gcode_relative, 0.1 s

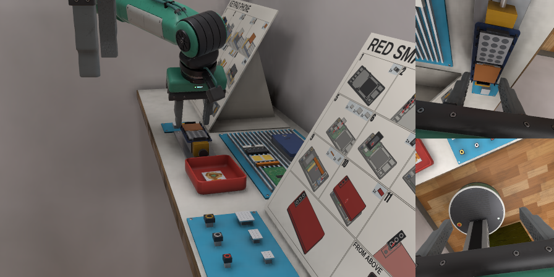R 368 -146 256, 0 0 -100, 0 -100 0, 110. L 468 266 54, -9 45 -89, -98 -19 0, 47. Camera 482 -724 356, 2 94 -33, 100 -2 0

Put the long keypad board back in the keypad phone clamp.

T2 G91 G1 X3.8 Y-5.0 Z4.6 A-0.5 B-0.2 C0.0 S46.9
